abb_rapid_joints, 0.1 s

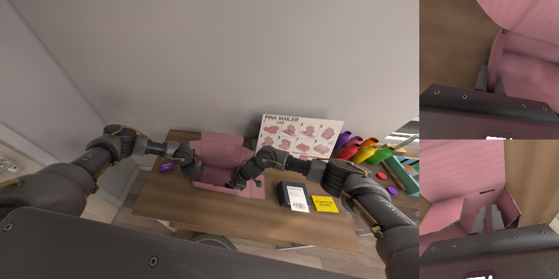R joints 57 20 -91 87 -56 -18 58, 446 -51 34, -3 34 -94, -100 3 4, 12. L joints 62 23 -107 95 -47 -51 -33, 503 147 25, 44 -2 -90, -3 -100 0, 9. Torso joints 877. Base. Camera 126 14 769, 64 11 -76, 17 -99 0
T_ROB_R: MoveAbsJ [57.0,20.3,-91.2,87.2,-56.4,-18.3,57.8], vmax, fine, tool0;
T_ROB_R: g_MoveTo 12.4;
T_ROB_L: MoveAbsJ [62.0,23.4,-107.0,95.0,-47.5,-50.8,-33.0], vmax, fine, tool0;
T_ROB_L: g_MoveTo 9.1;
Set_torso [876.8];
Set_base [0.0,0.0,0.0];

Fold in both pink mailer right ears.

T_ROB_R: MoveAbsJ [56.8,26.2,-91.0,91.3,-53.5,-20.3,53.7], vmax, fine, tool0;
T_ROB_R: g_MoveTo 12.5;
T_ROB_L: MoveAbsJ [61.7,23.5,-107.6,95.1,-46.2,-51.9,-33.7], vmax, fine, tool0;
T_ROB_L: g_MoveTo 0.0;
